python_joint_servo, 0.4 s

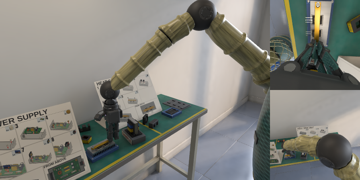R joints 135 -14 21 86 -8 -47 159, 783 97 67, 0 0 -100, 78 -63 0, 8. Torso joints 519. Base. Camera 359 738 566, 40 -85 -33, -91 -42 -2
arm.servo_j([2.351, -0.236, 0.370, 1.506, -0.142, -0.825, 2.772])
arm.gripper.move(0.008)
torso.move(0.519)
base.move(0.000, 0.000, 0.000)

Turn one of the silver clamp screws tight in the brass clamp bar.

arm.servo_j([2.359, -0.263, 0.349, 1.507, -0.101, -0.822, 2.849])
arm.gripper.move(0.000)
